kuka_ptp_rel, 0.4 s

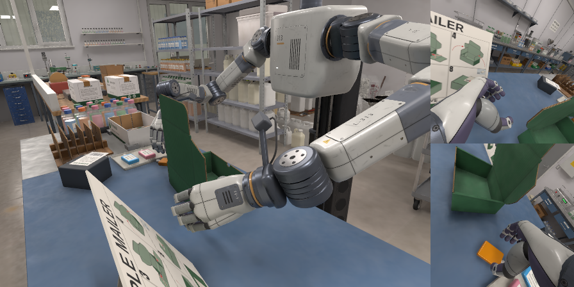R joints 32 40 -34 101 62 -72 -20, 533 -181 76, -3 -4 -100, 58 81 -5, 60, tips 15 9 124, 21 84 126, 4 84 125, -13 85 122, -28 87 109. L joints 71 69 -99 81 -7 28 150, 602 321 146, 5 -85 -53, -100 -7 0, 49, tips 15 -15 124, 21 -79 125, 4 -78 125, -13 -79 122, -28 -81 109. Torso joints 779. Base. Camera 743 761 428, -37 -86 -35, -91 41 -5

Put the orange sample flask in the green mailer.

R: PTP_REL {A1 -0.69, A2 0.10, A3 0.01, A4 0.00, A5 -0.54, A6 0.80, A7 0.44}
L: PTP_REL {A1 0.06, A2 0.00, A3 -0.04, A4 0.09, A5 -0.07, A6 -0.09, A7 0.07}
L: GRIP(49.3)
